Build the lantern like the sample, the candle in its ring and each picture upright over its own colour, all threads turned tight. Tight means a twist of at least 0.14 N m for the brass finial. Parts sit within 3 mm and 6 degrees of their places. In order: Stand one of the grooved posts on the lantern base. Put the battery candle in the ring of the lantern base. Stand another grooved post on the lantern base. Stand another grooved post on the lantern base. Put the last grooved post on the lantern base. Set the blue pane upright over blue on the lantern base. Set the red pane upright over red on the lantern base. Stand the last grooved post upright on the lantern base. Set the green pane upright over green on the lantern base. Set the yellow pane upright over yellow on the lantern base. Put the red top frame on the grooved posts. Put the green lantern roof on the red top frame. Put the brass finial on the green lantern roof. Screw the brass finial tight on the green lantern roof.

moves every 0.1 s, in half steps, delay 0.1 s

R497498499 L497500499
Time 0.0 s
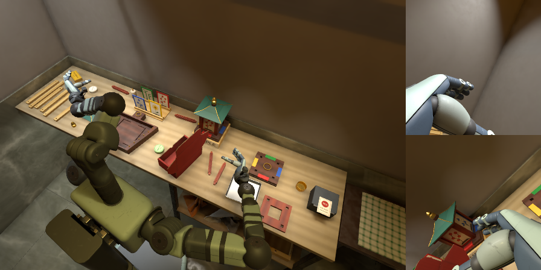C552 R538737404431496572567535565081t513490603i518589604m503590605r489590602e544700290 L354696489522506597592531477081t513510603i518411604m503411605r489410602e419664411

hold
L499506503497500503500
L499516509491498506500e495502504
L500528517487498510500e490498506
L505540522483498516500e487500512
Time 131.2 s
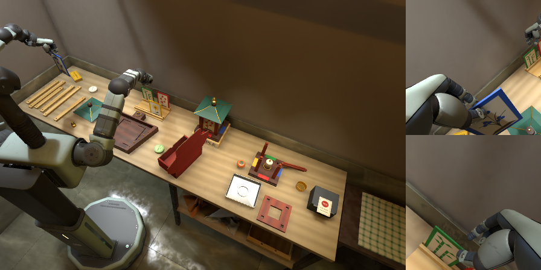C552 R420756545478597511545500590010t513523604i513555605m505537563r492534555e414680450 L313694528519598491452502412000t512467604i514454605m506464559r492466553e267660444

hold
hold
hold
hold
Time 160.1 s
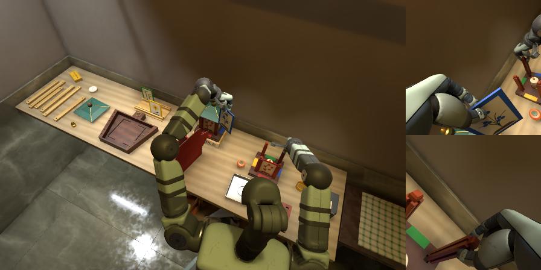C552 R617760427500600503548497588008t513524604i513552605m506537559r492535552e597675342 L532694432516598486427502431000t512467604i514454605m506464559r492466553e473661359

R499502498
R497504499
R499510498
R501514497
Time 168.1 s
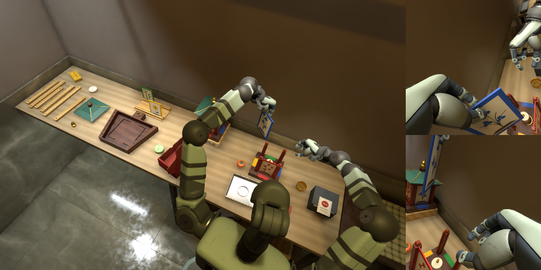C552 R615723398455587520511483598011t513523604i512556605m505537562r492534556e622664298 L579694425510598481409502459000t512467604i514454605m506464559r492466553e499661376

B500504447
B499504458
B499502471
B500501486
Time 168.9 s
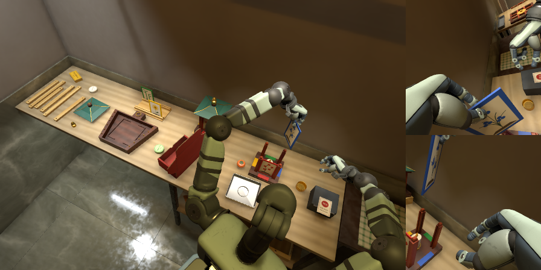C552 R635723381460587528529483594011t513523604i512556605m505537562r492534556e622664281 L603694414506598480403502477000t512467604i514454605m506464559r492466553e516661381

hold
L500506496502504499500
L503520497502510499500
L506538498502520499500
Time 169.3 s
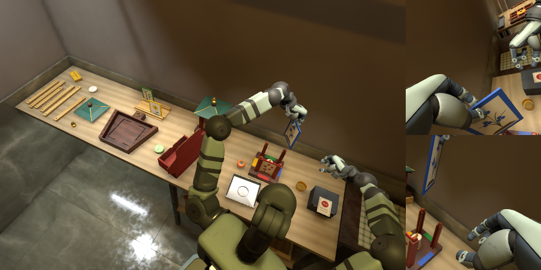C552 R634723381460587528529483594011t513523604i512556605m505537562r492534556e622664281 L604695414506598480402502480000t512467604i514454605m506464559r492466553e516662382

L510554498503526497500
L512562497503530497500
L511566496503534497500
L511566496503534497500
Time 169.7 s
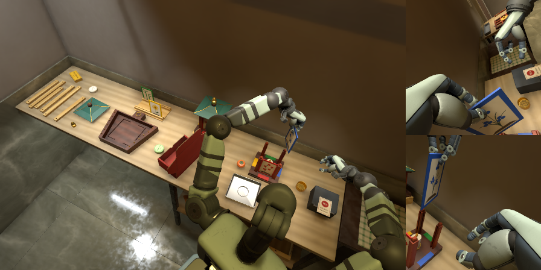C552 R635723381460587528529483594011t513523604i512556605m505537562r492534556e622664281 L606708414504598481400504501000t512467604i514454605m506464559r492466553e518668387

L509566496503532497500
L509564496505532496500
L510558498505530496500
L507540497501522497500
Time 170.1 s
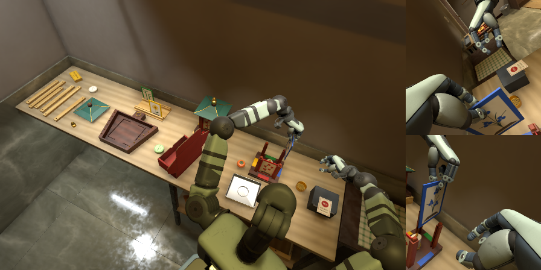C552 R634723381460587528529483594011t513523604i512556605m505537562r492534556e622664281 L608721414502598483403506523000t512467604i514454605m506464559r492466553e522674391

L505524496502512499500
L500510496
L498500494500502500500
hold
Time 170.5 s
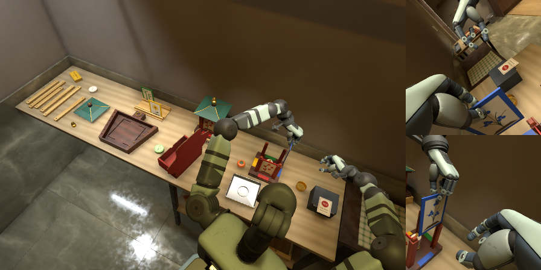C552 R635723381460587528529483594011t513523604i512556605m505537562r492534556e622664281 L610727414501599484406506534000t512467604i514454605m506464559r492466553e525678393

hold
L498502501502500499500
L496506501504500499500
L496508500504500499500
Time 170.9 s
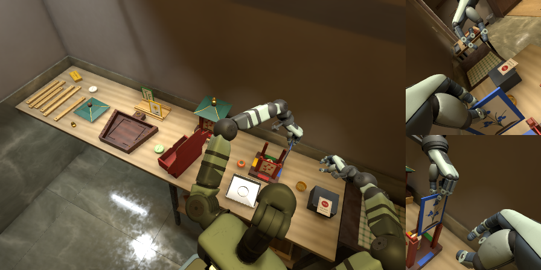C552 R635723381460587528529483594011t513523604i512556605m505537562r492534556e622664281 L610728414501599484407506535000t512467604i514454605m506464559r492466553e525678393

L496506500504502499500
L496508500
L497512497
L498508494
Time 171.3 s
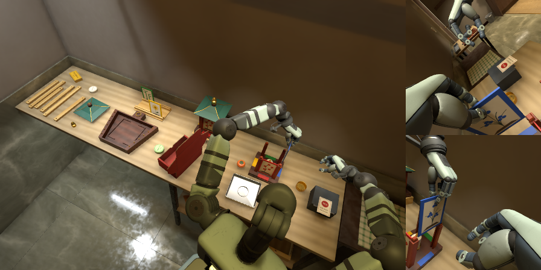C552 R634723381460587528529483594011t513523604i512556605m505537562r492534556e622664281 L609730414502599486407506536000t512467604i514454605m506464559r492466553e524678393

L497502493
L497498493
L495498493
L500502500494500502500
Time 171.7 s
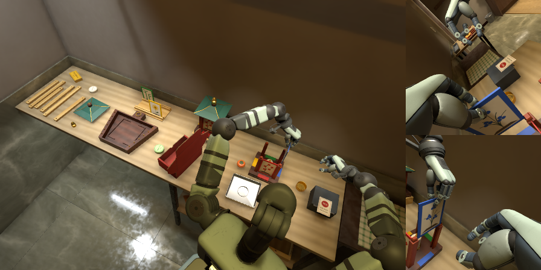C552 R634723381460587528529483594011t513523604i512556605m505537562r492534556e622664281 L609731414502599486407507536000t512467604i514454605m506464559r492466553e523678393

L503504507490500506500
L506506509491500506500
L504504505494500502500
L501502504496500501500
